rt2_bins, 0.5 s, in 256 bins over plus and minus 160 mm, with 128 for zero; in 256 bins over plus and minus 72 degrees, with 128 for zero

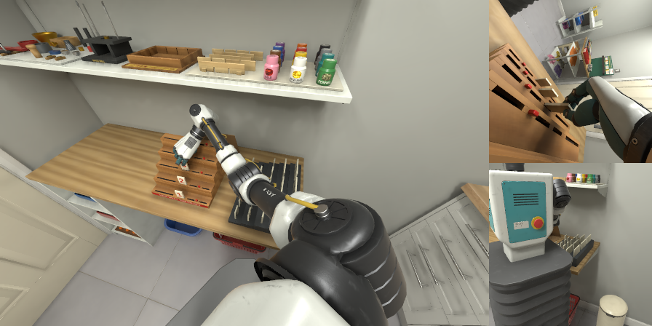R 599 -222 174, 48 31 -82, -47 88 6, 1, tips 15 37 124, 25 53 126, 6 55 125, -10 43 56, -22 42 51. Base. Head -45 46. Camera 50 -61 686, 49 -49 -72, -70 -71 0

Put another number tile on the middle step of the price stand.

0 128 128 118 128 128 128 254 128 128 128 128 128 128 128 128 128 128 128 128 128 128 128 128 128 128 128 128
